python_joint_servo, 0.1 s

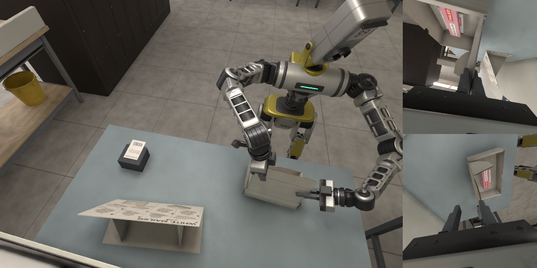R joints 116 26 -112 58 -49 87 -56, 556 -149 317, -3 31 -95, -100 8 5, 42. L joints 68 30 -71 68 -49 63 -77, 532 18 176, -7 -90 -42, 100 -8 -1, 8. Torso joints 417. Base. Camera 956 -266 1008, -59 -17 -79, -26 97 -1
right.servo_j([2.027, 0.450, -1.955, 1.014, -0.849, 1.519, -0.983])
right.gripper.move(0.042)
left.servo_j([1.179, 0.524, -1.237, 1.185, -0.849, 1.092, -1.335])
left.gripper.move(0.008)
torso.move(0.417)
base.move(0.000, 0.000, 0.000)

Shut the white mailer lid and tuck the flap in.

right.servo_j([2.007, 0.201, -2.022, 0.787, -0.923, 1.670, -0.969])
left.servo_j([1.179, 0.523, -1.238, 1.184, -0.850, 1.092, -1.333])
left.gripper.move(0.001)
